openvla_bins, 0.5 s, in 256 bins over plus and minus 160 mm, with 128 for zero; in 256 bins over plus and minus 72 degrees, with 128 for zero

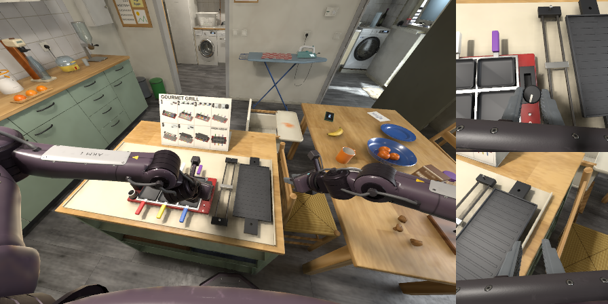R 254 107 614, -24 10 96, 93 -27 26, 30. L -93 143 603, 17 23 96, 95 22 -22, 26. Base. Head 3 46. Camera 662, 0 -69 -72

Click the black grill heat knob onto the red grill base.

129 128 128 128 128 128 69 123 169 129 129 108 107 0 128 128 128 128 128
